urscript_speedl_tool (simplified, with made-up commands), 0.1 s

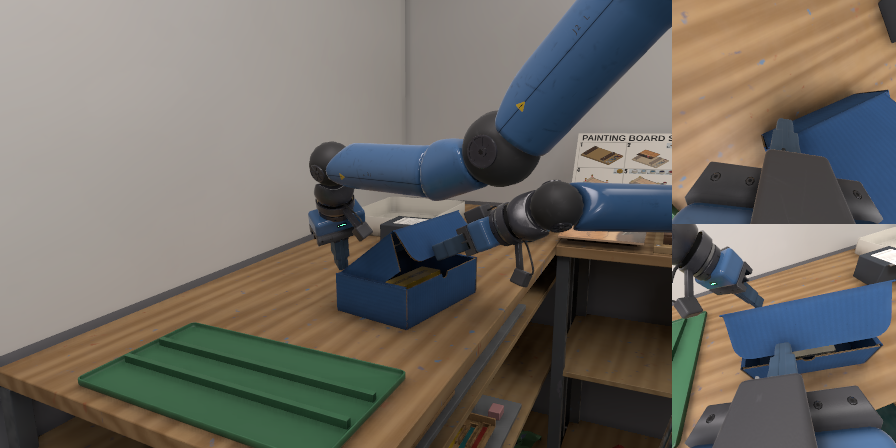R 181 267 973, -66 45 60, 68 0 74, 0. L 0 304 1058, 5 89 45, 94 -20 29, 0. Base. Camera 394, -1 21 98, 100 3 0

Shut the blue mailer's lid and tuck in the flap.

right: speedl(in_tool([0.000, 0.000, 0.000, 0.00, 0.00, 0.00]), a=5)
right: rq_move(255)
left: speedl(in_tool([0.049, 0.151, -0.139, -0.15, -0.01, 0.73]), a=5)
left: rq_move(255)
set_base([0.000, 0.000, 0.00])
